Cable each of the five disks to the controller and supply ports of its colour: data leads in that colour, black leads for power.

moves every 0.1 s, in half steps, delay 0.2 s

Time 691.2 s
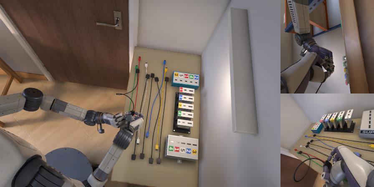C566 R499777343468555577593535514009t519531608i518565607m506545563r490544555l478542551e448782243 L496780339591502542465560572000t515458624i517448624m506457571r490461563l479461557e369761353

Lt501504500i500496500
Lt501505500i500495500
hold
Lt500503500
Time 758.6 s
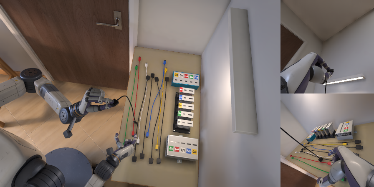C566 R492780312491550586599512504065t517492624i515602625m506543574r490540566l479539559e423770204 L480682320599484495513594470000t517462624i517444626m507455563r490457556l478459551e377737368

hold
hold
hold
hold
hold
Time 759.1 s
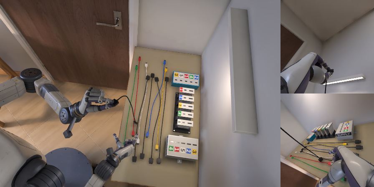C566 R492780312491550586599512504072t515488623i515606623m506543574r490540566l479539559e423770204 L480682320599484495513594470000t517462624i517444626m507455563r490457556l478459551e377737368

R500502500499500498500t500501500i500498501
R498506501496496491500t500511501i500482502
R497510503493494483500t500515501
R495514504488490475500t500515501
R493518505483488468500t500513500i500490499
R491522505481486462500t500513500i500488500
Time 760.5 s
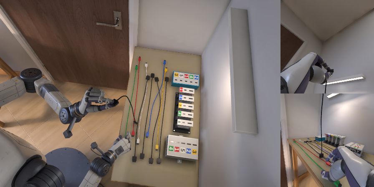C566 R489791315514576564582455535017t515523624i516567625m506543574r490540566l479539559e422770203 L480682320599484495513594470000t517462624i517444626m507455563r490457556l478459551e377737368

R492514514474484461500t500498501i499506501m500500501r500500501l500500501e512504504
R492516514474486461500e513504506
R493514516472486461500m500500502e512506508
R494510517470486462500e516508513
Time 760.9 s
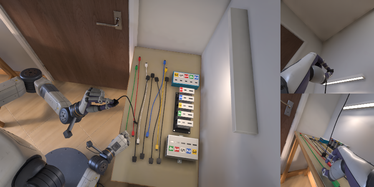C566 R488794317530581551563443553013t515527624i515567625m506543573r490540566l478539559e423771204 L480682320599484495513594470000t517462624i517444626m507455563r490457556l478459551e377737368

R496512523467488466500e522512517
R498512529465492466500t500495501e529516525
R502508533464494469500t500493502e537522535
R504498539459498473500t501492502e546528551
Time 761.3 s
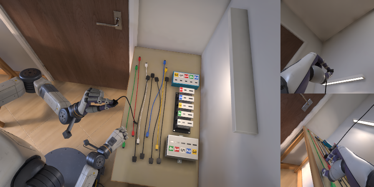C566 R487795321546581536543443570013t514529623i515569625m506543574r490540566l478539560e428772207 L479682320599484495514594470000t517462624i517444626m507455563r490457556l478459551e377737368

R507488545457502478500t502492502
R511474551456510485500t503495501
R514462553457516489500t501500500
R518458551457518493500t500503499
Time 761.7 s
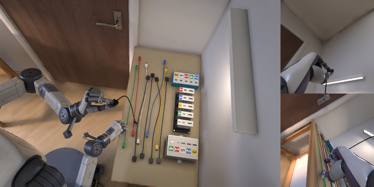C566 R489792328560579512537460584021t515521625i515569625m506543574r490540566l478539560e437779222 L480682320599484495513594470000t517462624i517444626m507455563r490457556l478459551e377737368

R523466549457518495500e539518639
R532484539462516496500e545504616
R540502525468514495500t500501500
R538516509480510497500
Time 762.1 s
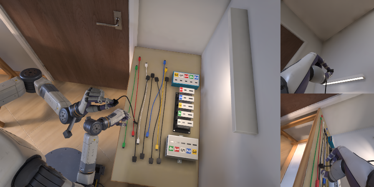C566 R494786336563576481546483587018t515524624i515569625m506543574r490540566l478539560e445783248 L480682320599484495514594470000t517462624i517444626m507455563r490457556l478459551e377737368

R530518499
R516514496
R506506498500500500500
L500500500
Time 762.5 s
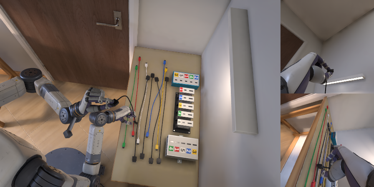C566 R500788337562573472550491586017t515524624i515569625m506543574r490540566l478539560e448783253 L480682320599484495513594470000t517462624i517444626m507455563r490457556l478459551e377737368

hold
hold
hold
hold
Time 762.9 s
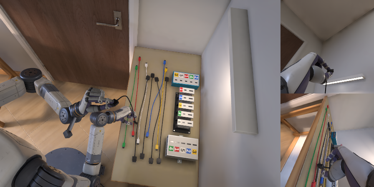C566 R500789337562573472550491586017t515524624i515569625m506543574r490540566l478539560e448783253 L480682320599484495513594470000t517462624i517444626m507455563r490457556l478459551e377737368

R509510496
R519520493498500501500
R524524491
R521520492t500505500i500496500
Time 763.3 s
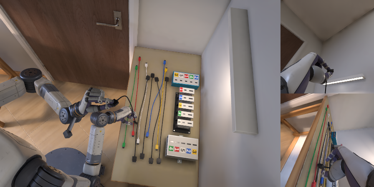C566 R501790336562573471550491586017t515524624i515569625m506543574r490540566l478539560e448783252 L480682320599484495513594470000t517462624i517444626m507455563r490457556l478459551e377737368

R511512496
Rt500505500i500496500
Rt500504500i500496500
Rt500504500i500496500
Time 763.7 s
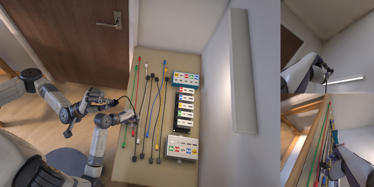C566 R504793335562573471550492586011t515529624i515566625m506543574r490540566l478539560e449782250 L480682320599484495513594470000t517462624i517444626m507455563r490457556l478459551e377737368

Rt499504500i500495500
Rt499504500i500495500
Rt500504500i501495500
Rt500504500i500495500
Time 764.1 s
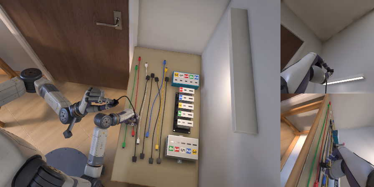C566 R504793335562573471550492586004t515533624i515561625m506543574r490540566l478539560e449782250 L480682320599484495513594470000t517462624i517444626m507455563r490457556l478459551e377737368

Rt500505500i500495500
Rt500501500i500497500
Rt501510497i502490497m500500499r500500499l501500499
Rt502519493i503481492m500500497r500500497l501500497
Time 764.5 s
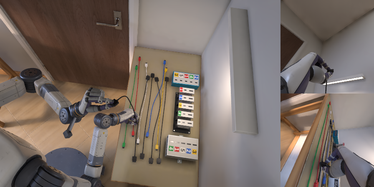C566 R504793335562573471550492586000t515536625i516557626m506543574r490540566l478539560e449782250 L480682320599484495513594470000t517462624i517444626m507455563r490457556l478459551e377737368

Rt503525490i505476489
R500496500m500500497r500500497l501500497
R502480499i504478490m500500497r500500497l501500498 L497502503504500500500e495488510
R506460500497502499500m500500497l501500498 L495502508510500503500e489476521
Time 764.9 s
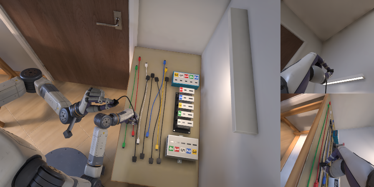C566 R504793335562573471550492586000t514537624i516555625m506543571r490540563l479539557e449782250 L480682320599484495513594470000t517462624i517444626m507455563r490457556l478459551e377737368

R515436501493506498500m500500497r500500497l500500498 L492504514515500505500e479470530
R523420499486512497500 L492506518517500506500e474472532
R540408497475518497500m500500497r500501497l500500498 L490510523522498507500e466470535
R554406496466524494500 L491512527527498509500
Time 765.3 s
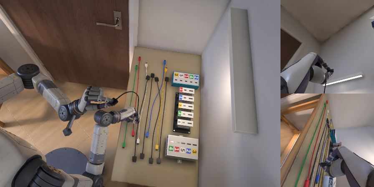C566 R507781335562571465553495585000t514538624i518555626m506544568r490540560l479539554e453781257 L479683322599487494511597478000t517462624i517444626m507455563r490457556l478459551e373732373

R567410495460528492500t504523491m500500497r500501498l500501498 L495514530530498510500
R573420495456530491500e545452600 L498516533528498511500
R578430496454530492500e538450592 L500518534527496509500
R584434500457528493500m500501498r499501499l500501499e530446589 L504518537528496511500
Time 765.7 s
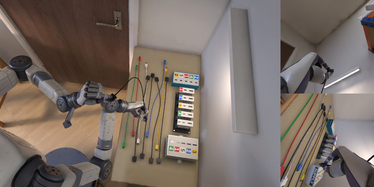C566 R519763333556555438568513572000t513538624i518555626m506544565r490541557l479540552e464773276 L477686328600495494505600497000t517462624i517444626m507455563r490457556l478459551e366725380

R593436513468514495500e538442569 L506522538526494511500
R596440527482498498500 L511522541525494510500
R580458540503476503500r500502499 L515524539523492510500
R559480546525460510500 L520526541523492510500
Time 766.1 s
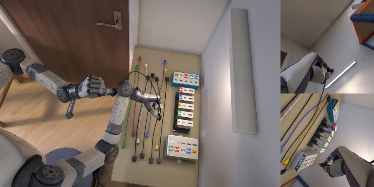C566 R537749334548537421576527559000t513538624i518555626m506545563r490541557l478541551e472761291 L479690336600502497498599516000t517462624i517444626m507455563r490457556l478459551e360720385

R538496548537452511500 L522526541521490509500e494480507
R526504546541452512500 L526528544518490508500e501480504
R526510544544452513500 L529528542516490507500e507482502
R534514543544452513500 L534530543516490507500e510492498
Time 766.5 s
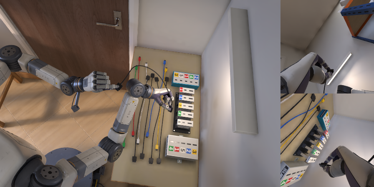C566 R547748344564554446554518582000t513538624i518555626m506545563r490543556l478541551e474760290 L483696345600508504491595530000t517462624i517444626m507455563r490457556l478459551e359716386

R549518539542452514500 L536530542514488508500e513498495
R567522534539456513500 L537530541513488506500e519498493
R591526518530468510500 L536530537510488505500e522498491
R607532504519482505500 L536528537508488505500
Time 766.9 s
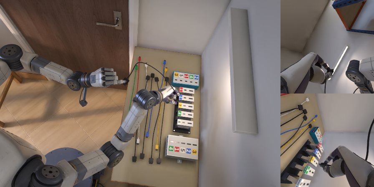C566 R557752353569570485525497597000t513538624i518555626m506545563r490543556l478541551e477761284 L490702354598512513484591538000t517462624i517444626m507455563r490457556l478459551e362715385

R598538494 L533524534506490504500
R575544494 L527520526505492502500
R543542496 L518514519503494503500
R520538496 L511508513503496501500
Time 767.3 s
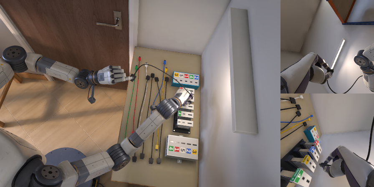C566 R575759354568573496517489598000t513538624i518555626m506545563r490543556l478541551e484756282 L497707361597513520479589542000t517462624i517444626m507455563r490457556l478459551e366715383

R506522498 L507504506
hold
R502502499 L500500500
hold
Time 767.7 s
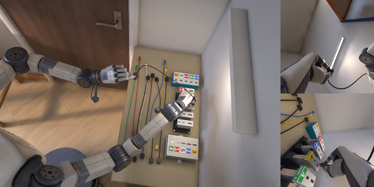C566 R578764353568573496517489598000t513538624i518555626m506545563r490543556l478541551e485756281 L499708362597513522478588542000t517462624i517444626m507455563r490457556l478459551e367715382

hold
hold
R497504497510504492500t504525489i503475488
R495508493518510485500
R494510496515508488500t505526489
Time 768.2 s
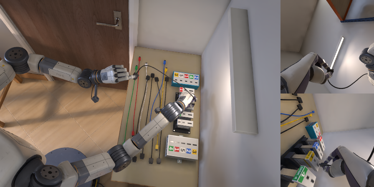C566 R578764353569572497517488598000t513538624i518555626m506545563r490543556l478541551e484757280 L499708362597513522478588542000t517462624i517444626m507455563r490457556l478459551e367715382

R497504499
R500502500
R500504500
R500504500
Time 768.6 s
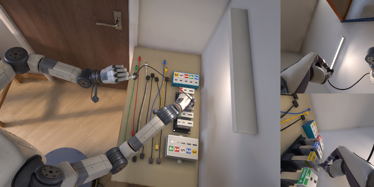C566 R578765352574568499520479596000t512538624i517555626m506545563r490543556l478541551e481761279 L499708362597513522478588542000t517462624i517444626m507455563r490457556l478459551e367715382

R500506500
R500508500
R500510500
R501514497
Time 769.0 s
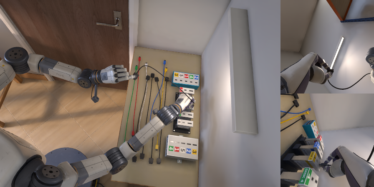C566 R578766352574568499520479596000t512538624i517555626m506545563r490543556l478541551e480761278 L499708362597513522478588542000t517462624i517444626m507455563r490457556l478459551e367715382

R501518497500500500500
R503522497
R503526497
R503528497
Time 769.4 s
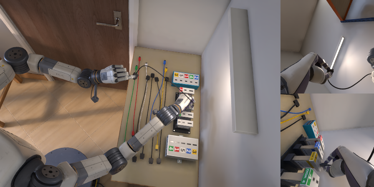C566 R578767352574567500520478595000t511539624i517556626m506545563r490543556l478541551e480762278 L498708362597513522478588542000t517462624i517444626m507455563r490457556l478459551e367715382

R505530496
hold
hold
Ri505473487
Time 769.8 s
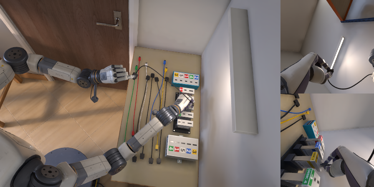C566 R577767352575566500520477595000t510540623i517557626m506545563r490543556l478541551e480762278 L498708362597513522478588542000t517462624i517444626m507455563r490457556l478459551e367715382

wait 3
R507526495497504503500
R508528493497506503500t509526488i506469485
R508530493t509527487i506469484
R508534493i506468484
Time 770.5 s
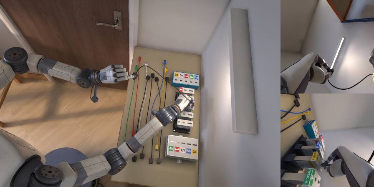C566 R577768352575566499521477595000t509541623i516557626m506545563r490543556l478541551e479763278 L498708362597513522478588542000t517462624i517444626m507455563r490457556l478459551e367715382

R508538493
R510540492
R510538492 Lt502478491
R511538489
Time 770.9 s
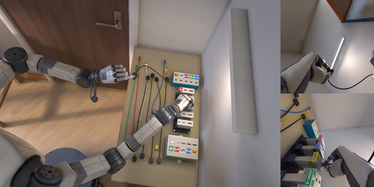C566 R577768352575566499522477595000t507544621i516558627m506545563r490543556l478541551e479763278 L498708362597513522478588542000t517462624i517444626m507455563r490457556l478459551e367715382

hold
R511534489
R510524492
R510516494
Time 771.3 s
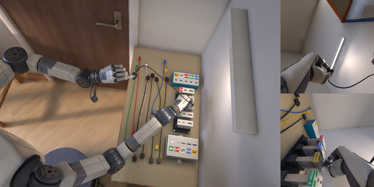C566 R577769352575566499522476595000t506547620i517559627m506545563r490543556l478541551e478763278 L498708362597513522478588542000t516462624i517444626m507455563r490457556l478459551e367715382

R510516494
R510516492
hold
hold
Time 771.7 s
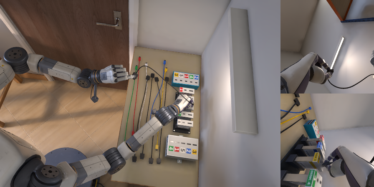C566 R577769353575567499522477595000t506546620i517559627m506545563r490543556l478541551e479763278 L498708362597513522478588542000t516462624i517444626m507455563r490457556l478459551e367715382

hold
R506514493
R504512494t511521491
R503512492
R505512490
R504512488 Lt504478491
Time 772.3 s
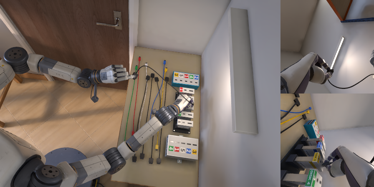C566 R577769353574567498522478595000t506546621i517559627m506545563r490543556l478541551e479763278 L498708362597513522478588542000t516462624i517444626m507455563r490457556l478459551e367715382

hold
hold
hold
R505514490
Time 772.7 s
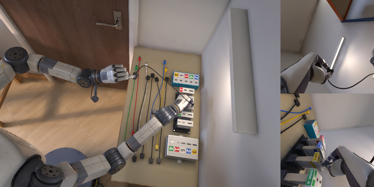C566 R577769352574567499522477595000t506546621i517559627m506545563r490543556l478541551e479763278 L498708363597513522478588542000t517462624i517444626m507455563r490457556l478459551e367715382

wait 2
R505508492t511517493i504469486l500501500
R506504493t511515494i504471487
R506502493t511514495i504472489
R505502496t510514495i503474489
R504502499t510514495i504475490
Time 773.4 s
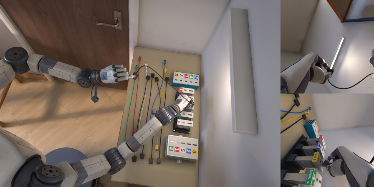C566 R577768352574567498522478595000t507545622i517559627m506545563r490543556l478542551e479763278 L498708362597513522478588542000t517462624i517444626m507455563r490457556l478459551e367715382

hold
hold
Rt509515495i504477491
hold
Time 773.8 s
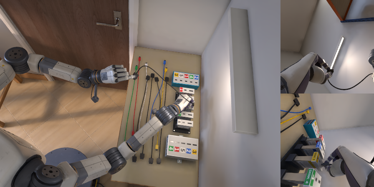C566 R577768352574567498523478595000t507543623i516558627m506545563r490543556l478542551e479762279 L499708362597513522478588542000t517462624i517444626m507455563r490457556l478459551e367715382

hold
hold
hold
Rt508512496i499479492
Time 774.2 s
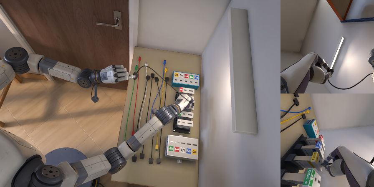C566 R578768352574567498523478595000t509543623i520558627m506545563r490543556l478542551e479762279 L499708362597513522478588542000t517462624i517444626m507455563r490457556l478459551e367715382

Rt507510497i498482493
Rt507509498i499483494
Rt508509498i501484495
Rt508509498i502485495
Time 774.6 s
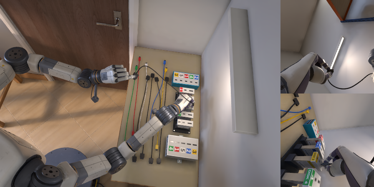C566 R577768352574567498523478595000t508542623i516558627m506545563r490543556l478542551e479762279 L499708362597513522478588542000t517462624i517444626m507455563r490457556l478459551e367715382

hold
hold
Ri502487496
Rt507509498
